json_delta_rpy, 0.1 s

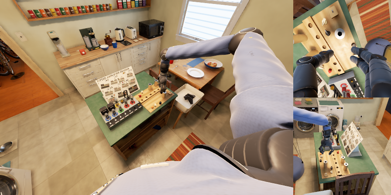R 807 -378 1018, 0 0 -100, -100 9 0, 50, tips 0 -37 176, 15 36 178, -15 36 178. Base. Head -17 49. Camera 148 -16 1723, 62 -20 -76, -29 -96 1

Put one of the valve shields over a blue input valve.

{"arm": {"position": {"x": 2.2, "y": -14.2, "z": -5.5}, "rotation": {"roll": 0.0, "pitch": -0.1, "yaw": -2.2}}}
